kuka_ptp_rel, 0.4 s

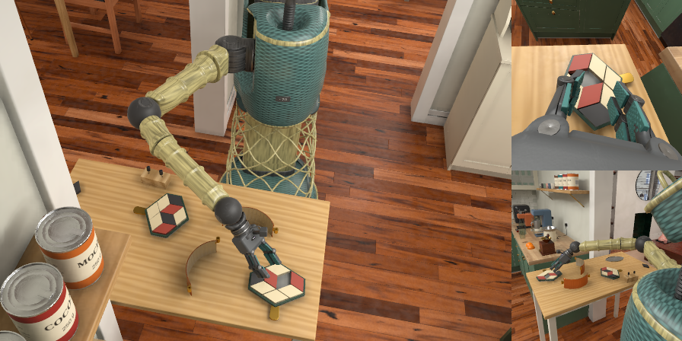R joints 98 37 77 83 108 38 -15, 967 -67 964, 43 58 -70, 81 -59 0, 52. Torso joints 583. Camera 1868 -181 2456, -66 4 -75, -1 100 5

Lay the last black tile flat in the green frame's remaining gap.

PTP_REL {A1 3.76, A2 8.92, A3 -1.73, A4 7.78, A5 -1.90, A6 1.00, A7 3.74}
